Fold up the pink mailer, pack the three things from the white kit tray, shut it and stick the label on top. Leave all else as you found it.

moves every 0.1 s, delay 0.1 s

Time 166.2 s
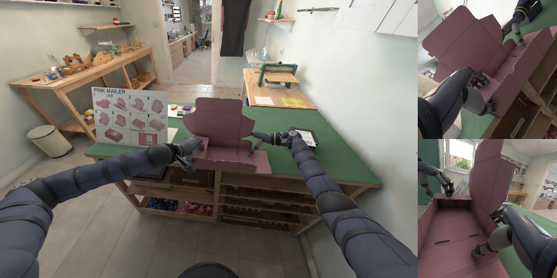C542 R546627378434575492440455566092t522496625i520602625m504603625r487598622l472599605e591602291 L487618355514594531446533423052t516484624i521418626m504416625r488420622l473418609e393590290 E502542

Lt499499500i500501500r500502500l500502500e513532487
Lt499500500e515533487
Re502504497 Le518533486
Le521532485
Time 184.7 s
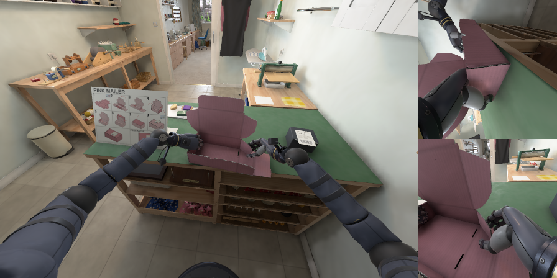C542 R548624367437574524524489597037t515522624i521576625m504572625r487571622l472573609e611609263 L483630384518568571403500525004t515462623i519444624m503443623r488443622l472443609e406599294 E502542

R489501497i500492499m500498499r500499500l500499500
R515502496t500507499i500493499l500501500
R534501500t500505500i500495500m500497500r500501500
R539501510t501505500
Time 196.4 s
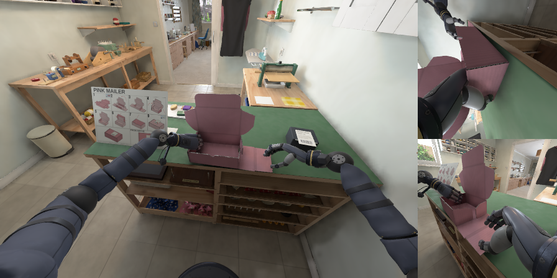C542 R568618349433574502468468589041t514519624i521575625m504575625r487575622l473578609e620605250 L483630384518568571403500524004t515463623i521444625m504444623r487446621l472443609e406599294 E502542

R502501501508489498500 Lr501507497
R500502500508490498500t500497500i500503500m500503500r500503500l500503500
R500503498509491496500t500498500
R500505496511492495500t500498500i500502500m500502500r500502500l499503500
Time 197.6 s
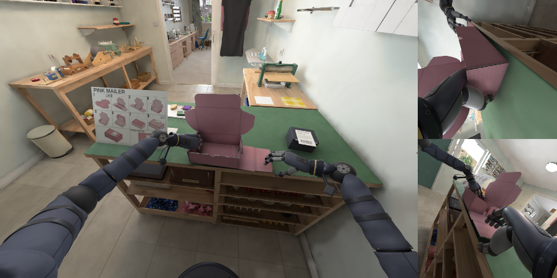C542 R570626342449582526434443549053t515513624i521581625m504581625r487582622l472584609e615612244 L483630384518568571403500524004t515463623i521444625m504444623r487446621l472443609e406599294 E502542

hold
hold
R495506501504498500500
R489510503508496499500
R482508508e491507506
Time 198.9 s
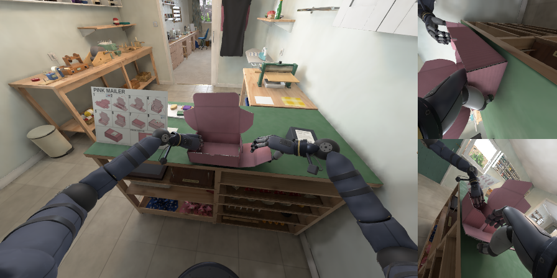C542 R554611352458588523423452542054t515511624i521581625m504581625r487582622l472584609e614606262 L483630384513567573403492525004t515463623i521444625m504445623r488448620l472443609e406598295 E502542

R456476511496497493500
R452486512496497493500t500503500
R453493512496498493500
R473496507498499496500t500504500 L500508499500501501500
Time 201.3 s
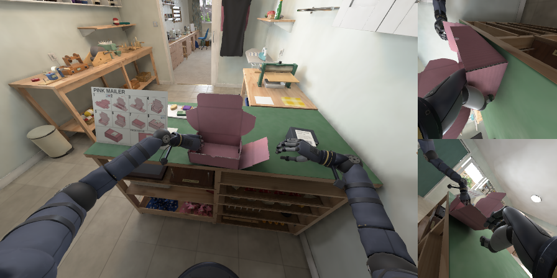C542 R580615354437566542437426523023t516530623i521566625m504569625r487570622l473572609e609613257 L483630384512566574403491524004t516463623i522444624m504445623r488447621l472443609e406597295 E502542

hold
R500500501i500501500
Rt500499500
hold
R500500501
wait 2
R500508501t500503500i500499500m500499500r500497500l500497500 L500508499
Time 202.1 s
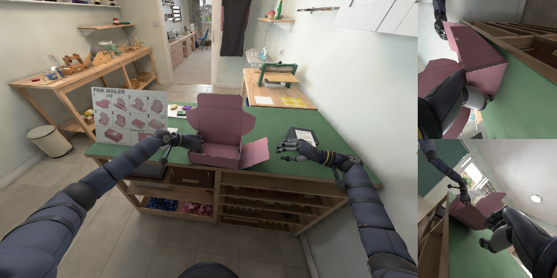C542 R581615354437566542437426523030t515525624i521569625m504569626r487570622l473572609e610613257 L483630384512566574403491524004t516463623i522444624m504445623r488447621l472443609e406597295 E502542

R499516501t501510498i500495499m500497499r500494500l500494500
R497520502t500505500i500495500m500494500l500495500 L501508499
R496519502t500504500i500495500r500495500l500495500
R494518502t499501501i500497500m500495500r500496500l500496500 L502508499
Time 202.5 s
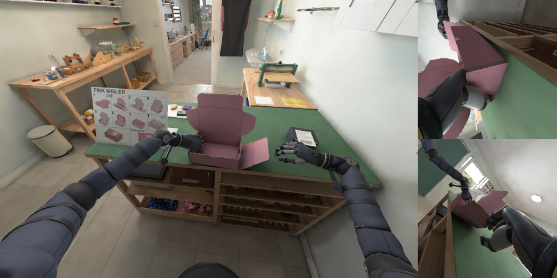C542 R580621354437566542437426523019t516531624i521565625m504565625r487565622l473567609e607615257 L484630384512566574403491524004t516463623i522444624m504445623r488447621l472443609e406598296 E502542

R490516503t500501500i500499500m500499500r500498500l500498500
R481510507t501510498i500495499m500497499l500499500
R474502511t500501500i500499500m500499500
R476491511t500498500m500499500r500501500l500501500
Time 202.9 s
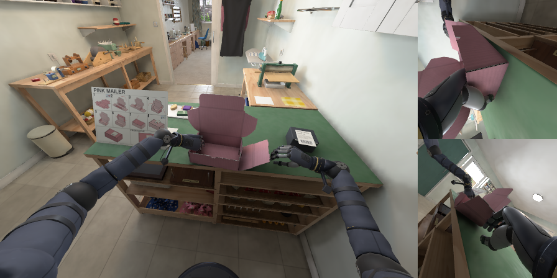C542 R574626356437566542437426523011t516535623i521561625m504562625r487562622l473564609e603617258 L484630384512566574403491524004t516463623i522444624m504445623r488447621l472443609e406598296 E502542

R482483508t499492501i500505501m500504500r500503500l500503500
R486482507t499492500i500506500m500506500r500505500l500506500
R486484507t500495500m500505500l500504500
R485488507t500494500i500506500m500506500r500506500l500506500
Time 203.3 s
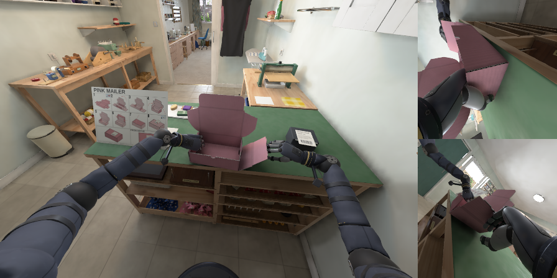C542 R567620359437566542437426523020t515529624i521564625m504564625r487565622l473567609e603617260 L484630384512566574403491524004t516463623i522444624m504445623r488447621l472443609e407598296 E502542

R484491506
R484493506t500494500i500505500m500507500r500506500l500506500e499499504
R485493507m500506500
R485494507499501499500t500494500i500505500m500508500r500505500l500505500
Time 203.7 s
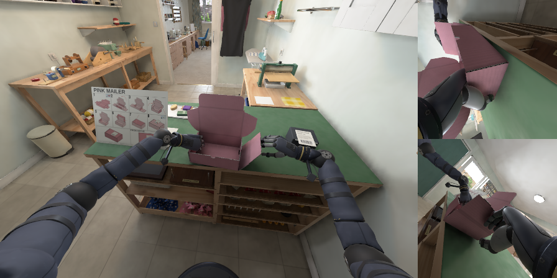C542 R560615361437566542437426523034t515523624i521571625m504572625r487572622l473574609e602617263 L484630384512566574403491524004t516463623i522444624m504445623r488447621l472443609e406598296 E502542

R482494506499500497500m500507500
R477493508498500495500t500494500i500506500m500509500r500505500l500505500 Lt503466481i497517492r500503499
R474492510497500494500
R482495507498500496500m500505500
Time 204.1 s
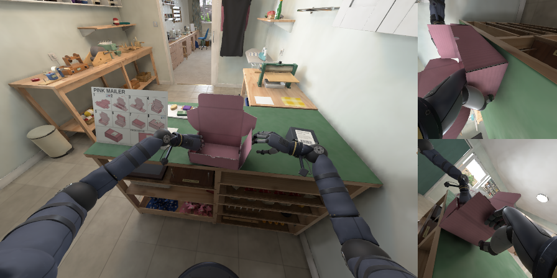C542 R553613363440569541434429524044t515518624i521576625m504579625r487576622l473578609e601616265 L484630384512566574403491524003t516463623i521444624m504445623r488447621l472443609e406598296 E502542

hold
Rm500497500
Rm500496500
Rm500496500
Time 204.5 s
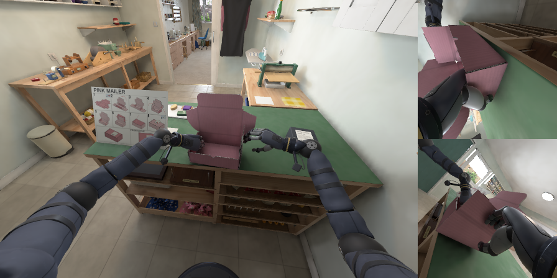C542 R548612365443572539432432525050t515515624i521577625m504583625r487579622l473581609e600615268 L484631384512567573404491525003t514463623i516444624m504444623r488447621l472443609e407597296 E502542

L501506500
R492500503499501497500t500498500i500505500m500501500r500502500l500502500
R477499505497502491500i500505501
R469502506498504488500i500505501
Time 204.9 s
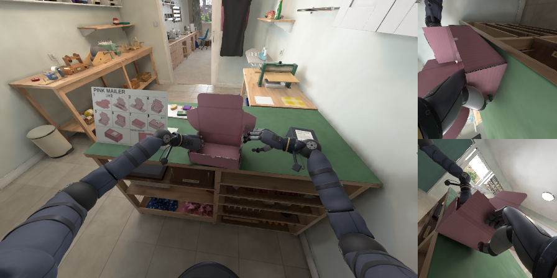C542 R547612365444573539431433526049t515515624i521578625m504579625r487579622l473581609e600615268 L484631384512567573404491525003t514463623i516444624m504444623r488447621l472443609e406597296 E502542

R470512506503506488500i501507501
R476517504505506487500
R485513503503505485500i501505500
R491508503501504483500
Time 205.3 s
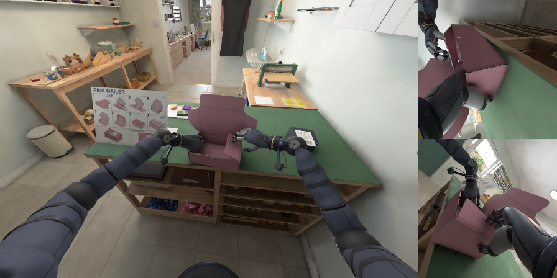C542 R536615367461580545422445530053t515513624i521583626m504581625r487580622l473582609e599614271 L484631384512567573403491524004t514463623i516444624m504444623r488446621l472443609e407597296 E502542

R494507502500503483500i501500500
R496508502500503482500t500501501i500497500m500499501
R497509502500503482500i500496500
R497509502501503482500t500503500i499496500m500497500r500498500l500498500
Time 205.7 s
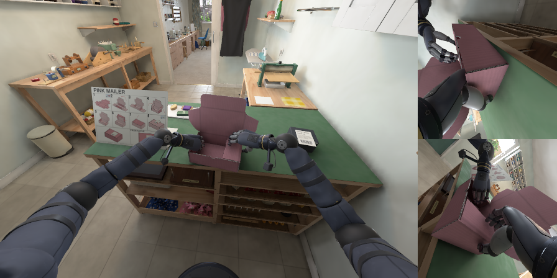C542 R534618368484587547412466534055t515513624i522584626m504581625r487580622l473582609e600611275 L484631384511567573403490524004t513463623i517444624m504444623r488446621l472443609e407597296 E502542

R497509502502502483500i499495500
R498508502502501484500t500504500i500495500m500496500r500496500l500496500
R499508501503501487500t500499500i500495500
R500508501504501490500t501500500i500499500m499500500r500496500l500496500
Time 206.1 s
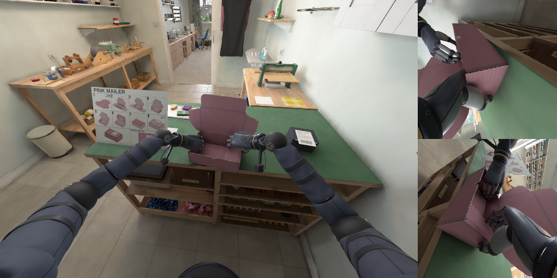C542 R534621368507587550408487536049t515515624i521581626m504577625r487578622l473580609e598609279 L484631384511567573403490524004t513463623i517444624m504444623r488446621l472443609e407597296 E502542

R501509500504501491500t501507499i500497499m500499499
R502509501504500492500
R502507501504500494500t500507499i500496499m501498499r500498500l500498500
R503506500504500496500t500505499i500496500m500498500r500497500l500497500
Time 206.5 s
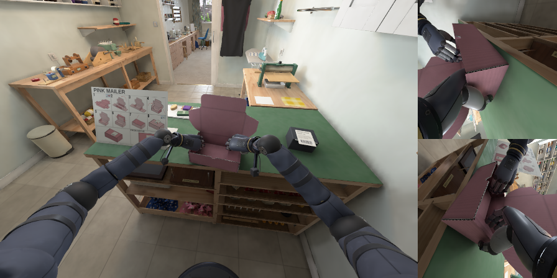C542 R535624368520581555407498537042t515520624i521579625m504576625r487574622l473576609e598610278 L484631384511567573403490524004t513463623i517444624m504444623r487446621l472443609e407597296 E502542

R503505500505500496500t500504500i500495500m500498500
R503505500504500497500m500498500r500498500
R503505500504500498500i500495500m500498500r500498500l499498500
R504507501502498499500t500503500m500498500r500498500
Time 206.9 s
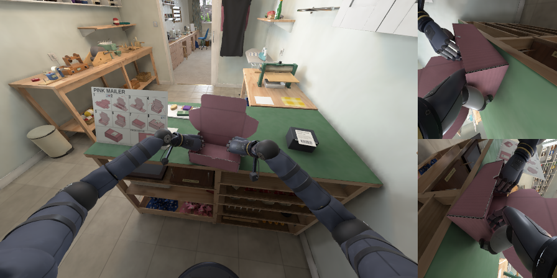C542 R536625368524576560407500537037t515524624i521577625m504573625r487572622l473574609e599611276 L484631384511567573403490524004t513463623i517444624m504444623r487446621l472443609e407597296 E502542

R505510503499495500500t500503499i500495500m500498500r500498500l500497500
R505511504496494501500t500504499m500498500r500498500
R503511504494496502500i500496500m500498500r500498500l500498500
R501508502494499502500t500502500i500496500m500498500r500498500l500498500
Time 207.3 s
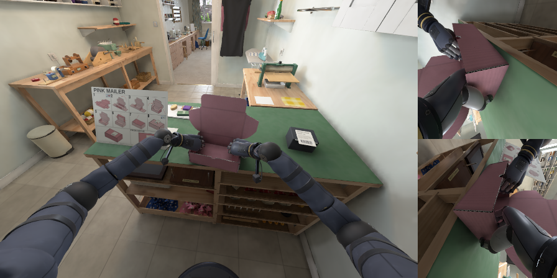C542 R538629368519577560405500531030t515527623i521574625m504571625r487569622l473571609e601609276 L484631384511567573403490524004t513463623i517444624m504444623r487446621l472443609e407597296 E502542

R501504501t500503500i500496500m500498500r500498500
Rt500504500i500495500m500497500l500498500
R502501501t500506499i500495499m500497500r500498500
Rt501507499i500494499m500496500r500498500l500498500
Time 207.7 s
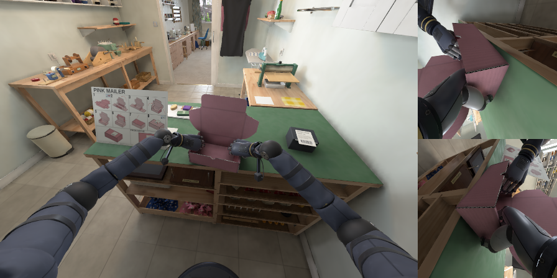C542 R538630368518580557405500530026t515530623i521572625m504569625r487567622l473569609e601609276 L484631384512567573404490524004t513463623i517444624m504444623r487445621l472443609e407597296 E502542

R502501501t501508498i500492498m500495499r500498500l500498500
Rt501509498r500498500l500498500 Lt506466482i503518492
Rt501510497i500490498m500494498r500498500l500498500
Rt501511497
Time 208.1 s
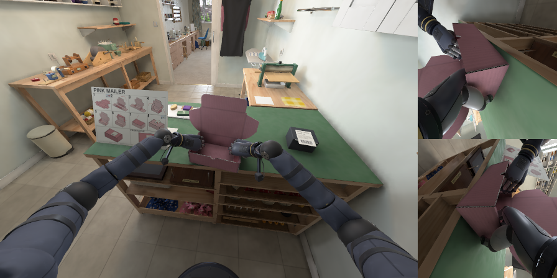C542 R538630368518580557405500530023t516532623i521571625m504568625r487565622l473567609e601609276 L484631384512567573404490525004t513463623i517444624m504444623r487445621l472443609e407597296 E502542

Rt501512496i500490498m500494498r500497499
Rt501513496i500490498l500499500
Rt501514496i500489498m500493499r501497499
Rt501515495i499488497m500493498
Rt501517494m500492498
Rt501518494i499487497l500499500
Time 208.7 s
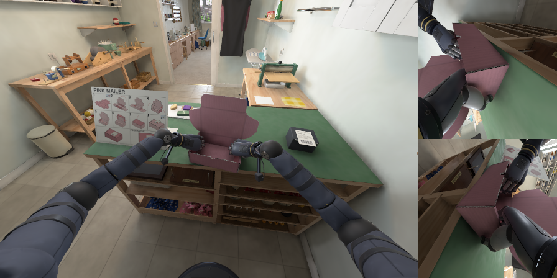C542 R538630368518580557405500530021t516532623i521569625m504567625r488564622l473565609e601609276 L484631384512567573404490525004t513463623i517444624m504444623r487445621l472443609e407597296 E502542

Rt501519494i500486497m501492498
Rt502520493r500497499
Rt502522492i500485496m501491497
hold
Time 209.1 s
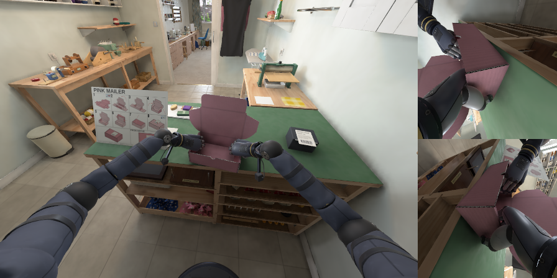C542 R538630368518580557405500530021t516532623i521569625m504567625r488563621l473564609e601609276 L484631384512567573404490525004t513463623i517444624m504444623r487445621l472443609e407597296 E502542

Rt502524491i499484496m500490497
hold
Rt502526489i500483495m500489496l500499500
Rt503528488i500482495m500488496r500497499l500498500
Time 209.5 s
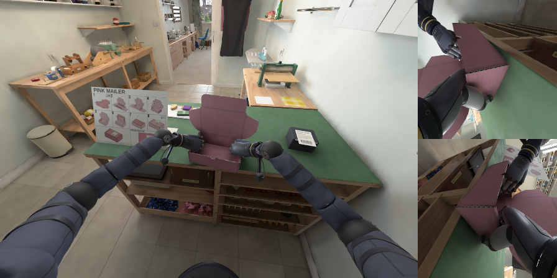C542 R539630368518580557405500530018t516533623i520567625m504565625r488563621l473564609e601609276 L484631384512567573404490525004t513463623i517444624m504444623r487445621l472443609e407597296 E502542

hold
Rt502524490i499486496m501491497
Rt502526488i499488496m501492497r500497500
Rt503526488i499489496m501492497
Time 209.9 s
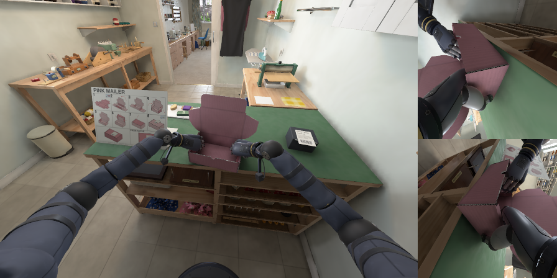C542 R539630368519580557405500531009t516537622i521561624m504561624r488561621l473562609e601609276 L484631384512567573404490524004t513463623i517444624m504444623r487445621l472443609e406597296 E502542

Rt503528488i500487496m500491497l500499500
Rm500491497r500496499l500498500
Rt503526488m500491497r501495499l500497500
hold
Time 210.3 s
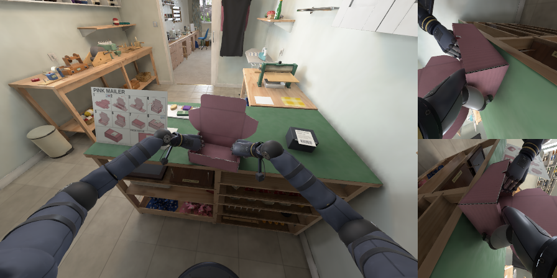C542 R539630368519580557405500531004t515540622i521558624m504559624r487560621l473561609e601609276 L484631384512567573404490524004t513463623i517445624m504444623r487446621l472443609e406597296 E502542

Rt503527486i499489496
R497500501500499503500t504529484i499488495r500495498
R497500501500498505500t504530484m500491496l500498499
R497499501500497506500
R497498502500498506500
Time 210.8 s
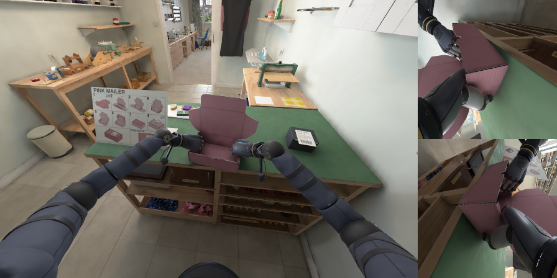C542 R539630368516580557404498529004t515539622i521558624m504558624r488559621l473560609e602609275 L484631384512567573404490524004t513463623i517445624m504444623r487446621l472443609e406597296 E502542

R496498502500499505500r501495498 Lt507466481r500504498
R496499502500499504500
hold
R497499501500499502500i500489496
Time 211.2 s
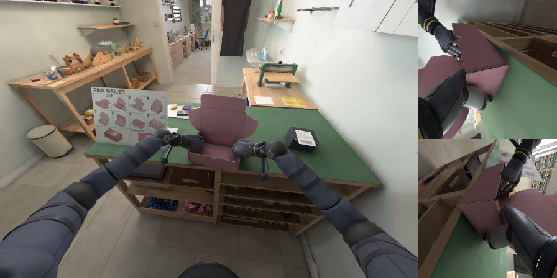C542 R539630368510582557404493527004t515539622i521557624m504558624r488559621l473560609e603608274 L484631384512567573403490524004t513463623i517445624m504444623r487446621l472443609e406597296 E502542

hold
R498499501501499501500m501491495
Ri499489495
hold
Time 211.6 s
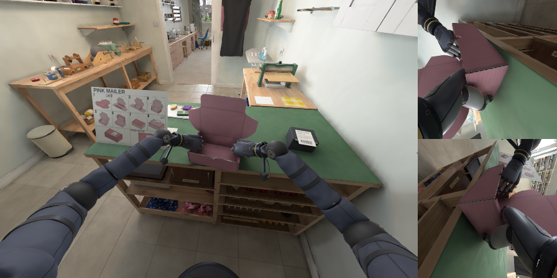C542 R539630368509582557404492525004t515539622i521558624m504558624r488559621l473560609e604608274 L484631384512567573404490524004t513463623i517445624m504444623r487446621l472443609e406597296 E502542

R497499501500500501500
hold
Rt504529485
R497499501502501499500t503522490i499493498m500493497r500496499
R496499502504502495500t502516493i500496498m500494497l501498500
R495500501506503494500t502512495i500498499m500495498r500497499
